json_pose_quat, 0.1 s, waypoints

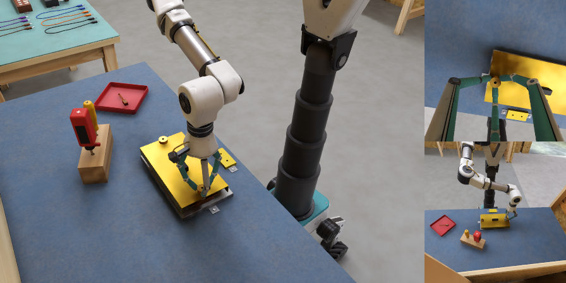R 517 66 70, 0 0 -100, -41 -91 1, 22, tips 0 -17 199, 14 9 199, -16 9 199. Base. Camera 884 592 808, -45 -59 -67, -79 61 0
{"arm": {"position": [0.517, 0.066, 0.070], "rotation": [0.003, 0.978, -0.207, 0.000], "gripper": 0.022, "thumb": [0.000, -0.017, 0.199], "index": [0.014, 0.009, 0.199], "middle": [-0.016, 0.009, 0.199]}, "base": [0.000, 0.000, 0.000]}

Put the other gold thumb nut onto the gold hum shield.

{"arm": {"position": [0.518, 0.065, 0.069], "rotation": [0.002, 0.912, -0.410, -0.002], "gripper": 0.007, "thumb": [0.000, -0.007, 0.196], "index": [0.000, 0.001, 0.194], "middle": [-0.002, 0.002, 0.194]}}
